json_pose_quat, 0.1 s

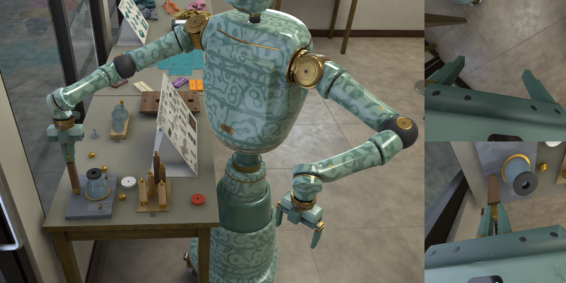R 596 -342 191, 15 16 -98, -73 69 0, 9. L 331 421 174, 0 0 -100, 0 100 0, 110. Base. Camera 1098 742 1051, -62 -53 -58, -66 75 3
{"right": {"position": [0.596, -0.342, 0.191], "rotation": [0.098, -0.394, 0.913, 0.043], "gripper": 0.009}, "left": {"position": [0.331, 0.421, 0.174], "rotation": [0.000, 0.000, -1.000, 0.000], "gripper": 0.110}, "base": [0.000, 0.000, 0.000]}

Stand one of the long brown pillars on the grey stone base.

{"right": {"position": [0.596, -0.341, 0.185], "rotation": [0.098, -0.398, 0.911, 0.043], "gripper": 0.000}, "left": {"position": [0.330, 0.421, 0.174]}}
